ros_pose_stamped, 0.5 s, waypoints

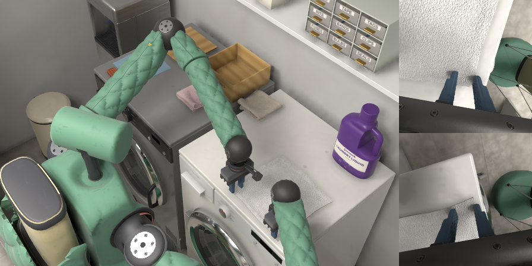R 478 -380 872, 0 0 -100, -100 5 0, 30. L 489 -156 871, 0 0 -100, -100 5 0, 28. Base. Camera -225 -897 2265, 41 54 -73, 78 -62 -2
right_pose: {position: {x: 0.4783, y: -0.3803, z: 0.8722}, orientation: {x: -0.690, y: 0.724, z: -0.001, w: 0.001}}
right_gripper: {position: 0.0297}
left_pose: {position: {x: 0.4893, y: -0.1563, z: 0.8714}, orientation: {x: -0.687, y: 0.726, z: 0.000, w: 0.003}}
left_gripper: {position: 0.0278}
base: {forward: 0.0000, left: 0.0000, turn_left: 0.000}

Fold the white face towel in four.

right_pose: {position: {x: 0.4866, y: -0.3805, z: 0.8633}, orientation: {x: -0.690, y: 0.724, z: -0.002, w: -0.002}}
right_gripper: {position: 0.0069}
left_pose: {position: {x: 0.4984, y: -0.1565, z: 0.8630}, orientation: {x: -0.691, y: 0.723, z: 0.001, w: 0.003}}
left_gripper: {position: 0.0177}
base: {forward: 0.0000, left: 0.0000, turn_left: -0.001}
